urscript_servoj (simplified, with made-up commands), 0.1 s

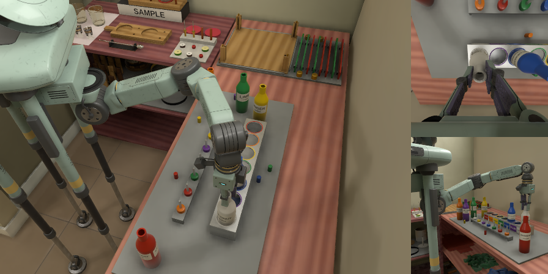R joints 3 109 81 78 73 102 120, 633 -399 189, 0 0 -100, 40 92 0, 24. Torso joints 609. Base. Camera 554 -883 981, 4 67 -74, 99 -10 -4
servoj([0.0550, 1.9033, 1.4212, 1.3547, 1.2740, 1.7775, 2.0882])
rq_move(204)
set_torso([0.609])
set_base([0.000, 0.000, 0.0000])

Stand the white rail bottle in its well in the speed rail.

servoj([0.0550, 1.9021, 1.4225, 1.3562, 1.2752, 1.7760, 2.0877])
rq_move(166)
set_base([0.000, 0.000, 0.0001])
